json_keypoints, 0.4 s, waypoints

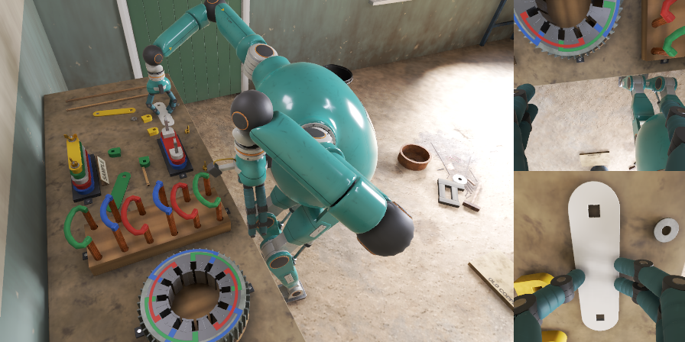R 443 -403 19, 0 1 -100, -97 -24 0, 30, tips 0 -24 145, 12 23 146, -12 23 146. L 269 357 271, 0 0 -100, 0 -100 0, 126, tips 0 75 145, 12 -74 147, -12 -74 147. Base. Camera 391 832 846, -20 -69 -70, -97 25 3
{"right": {"points": [442.9, -404.3, 138.5, 467.2, -397.6, 18.6, 418.9, -409.3, 18.4], "thumb": [0.0, -23.7, 145.0], "index": [11.5, 23.2, 145.9], "middle": [-11.5, 23.0, 146.0]}, "left": {"points": [268.5, 357.1, 391.0, 268.5, 284.0, 271.0, 268.5, 430.1, 271.0], "thumb": [0.0, 75.1, 145.4], "index": [11.5, -74.1, 146.5], "middle": [-11.5, -74.1, 146.5]}, "base": [0.0, 0.0, 0.000]}

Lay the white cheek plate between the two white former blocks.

{"right": {"points": [441.8, -402.1, 159.3, 459.1, -397.6, 39.4, 425.2, -405.5, 39.2], "thumb": [0.0, -16.7, 143.0], "index": [11.5, 18.2, 144.9], "middle": [-11.5, 17.0, 145.0]}, "left": {"points": [268.7, 356.9, 391.1, 268.7, 283.9, 271.1, 268.7, 430.0, 271.0]}, "base": [0.0, 0.3, 0.000]}
